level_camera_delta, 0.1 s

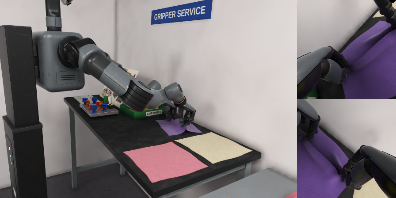R 212 404 1140, 1 100 2, 84 -2 55, 0, tips 16 32 122, 23 45 123, 6 42 122, -14 43 56. L 145 436 1302, 0 100 -1, -96 0 -26, 0, tips 19 -52 117, 25 -64 125, 6 -61 122, -14 -42 57. Base. Camera 452, 1 24 97, 100 -4 0

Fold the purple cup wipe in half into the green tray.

R501501501500500500500t504528487i499485492m500490493r500500500 L500502500500500501500t502483491i498520493m500508496r500500500 B500500500
